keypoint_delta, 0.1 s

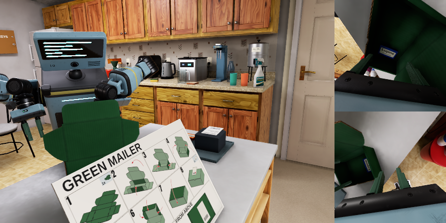R -541 314 876, 27 94 -22, -94 21 -26, 34. L -321 349 905, -30 94 -18, 55 2 -84, 93. Base. Camera 469, -1 25 97, 100 3 0

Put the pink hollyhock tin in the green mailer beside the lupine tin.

R500500500 L546500525527506512496501487 B500500500
